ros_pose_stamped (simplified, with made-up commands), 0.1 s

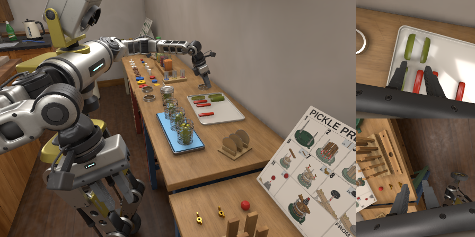R 316 -421 1062, 29 0 -96, -91 -31 -28, 28. L 478 454 955, 35 10 -93, 32 -95 2, 36. Base. Camera 478 -705 1413, -12 86 -50, 99 12 -3
right_pose: {position: {x: 0.3160, y: -0.4207, z: 1.0617}, orientation: {x: -0.801, y: 0.580, z: -0.119, w: 0.086}}
right_gripper: {position: 0.0277}
left_pose: {position: {x: 0.4780, y: 0.4536, z: 0.9551}, orientation: {x: -0.970, y: -0.161, z: -0.182, w: 0.020}}
left_gripper: {position: 0.0358}
base: {forward: 0.0000, left: 0.0000, turn_left: 0.000}

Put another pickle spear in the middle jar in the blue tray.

right_pose: {position: {x: 0.3161, y: -0.4208, z: 1.0620}, orientation: {x: -0.801, y: 0.580, z: -0.119, w: 0.086}}
left_pose: {position: {x: 0.4836, y: 0.4753, z: 0.9200}, orientation: {x: -0.970, y: -0.154, z: -0.186, w: 0.028}}
base: {forward: 0.0000, left: 0.0001, turn_left: 0.000}
